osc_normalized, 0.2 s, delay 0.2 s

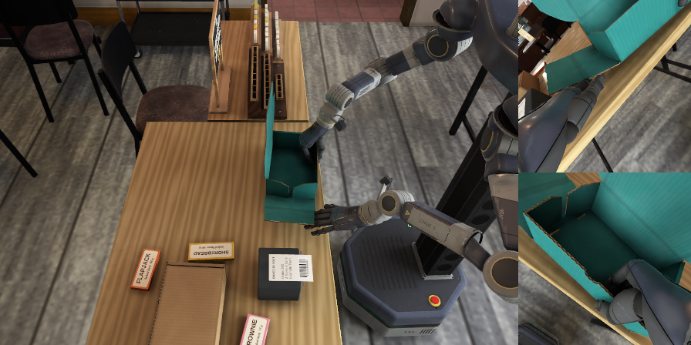R 443 -89 828, -23 19 -95, 97 12 -21, 0, tips 17 41 123, 21 55 126, 3 51 123, -12 47 121, -28 50 109. L 400 184 813, 0 0 -100, -94 34 0, 28, tips 55 -104 74, 26 -140 100, 5 -154 102, -18 -144 98, -39 -120 88. Base. Camera 667 824 1843, -2 -65 -76, -100 3 0

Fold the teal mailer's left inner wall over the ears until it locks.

[0.000, 0.000, 0.000, 0.000, 0.000, 0.000, 1.00, 0.000, 0.000, 0.000, 0.000, 0.000, 0.000, 0.000, 0.000, 0.000, 0.000, 0.000, 0.000, 0.000, 0.000, 0.000, 0.000, 0.000, 0.000, 0.000, 0.000, 0.000, 0.38, 0.000, 0.000, 0.000, 0.002, -0.007, -0.012, 0.000, 0.000, 0.000, 0.000, 0.000, 0.000, 0.000, 0.000, 0.000, 0.000, 0.000, 0.000]
